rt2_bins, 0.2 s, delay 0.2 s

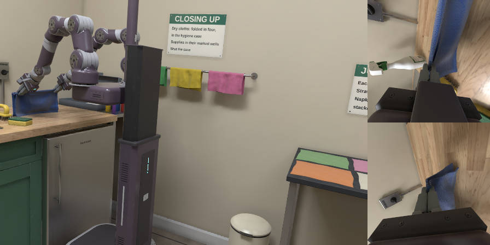R 586 -129 1059, 79 0 -61, -61 1 -79, 6. L 585 120 1054, 78 -1 -63, -63 1 -78, 7. Base. Camera -944 1264 1270, 40 -90 -18, -90 -42 9

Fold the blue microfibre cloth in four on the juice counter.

0 105 128 126 128 131 128 243 105 129 127 128 130 128 244 128 128 128
